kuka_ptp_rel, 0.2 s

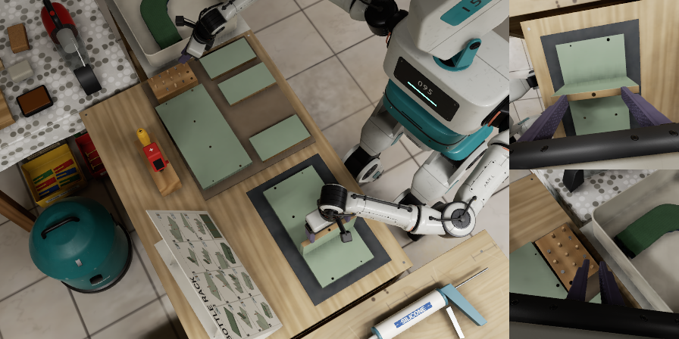R joints 65 84 -68 81 62 -70 -120, 466 -691 99, 28 -42 -86, -84 -54 0, 20. L joints 84 12 -73 67 81 -104 -48, 534 65 130, -4 1 -100, 98 -20 -4, 107. Torso joints 328. Base. Camera 937 314 1628, -22 -32 -92, -75 66 -5

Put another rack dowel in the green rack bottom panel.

R: PTP_REL {A1 -0.04, A2 0.08, A3 -0.01, A4 0.02, A5 0.07, A6 0.09, A7 -0.02}
L: PTP_REL {A1 0.25, A2 0.44, A3 0.17, A4 1.28, A5 -0.06, A6 -0.01, A7 0.79}
L: GRIP(107.6)
